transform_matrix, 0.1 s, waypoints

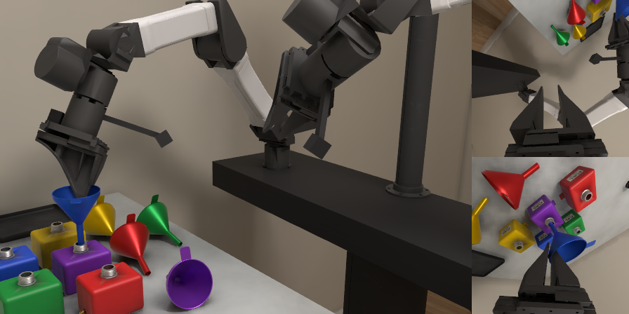R 581 -134 133, 47 14 -87, 48 79 38, 5. L 333 29 237, 0 -84 -55, 86 -28 42, 26. Camera 795 597 387, -55 -80 -25, -83 56 0
right matrix: -0.739 0.482 0.471 0.581 0.601 0.788 0.137 -0.134 -0.305 0.384 -0.872 0.133; gripper: 0.005
left matrix: 0.508 0.861 -0.001 0.333 0.470 -0.279 -0.837 0.029 -0.722 0.425 -0.546 0.237; gripper: 0.026

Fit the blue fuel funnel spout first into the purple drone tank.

right matrix: -0.739 0.483 0.470 0.581 0.601 0.788 0.135 -0.133 -0.305 0.382 -0.872 0.123; gripper: 0.000
left matrix: 0.505 0.863 0.004 0.333 0.477 -0.275 -0.835 0.029 -0.720 0.423 -0.550 0.237
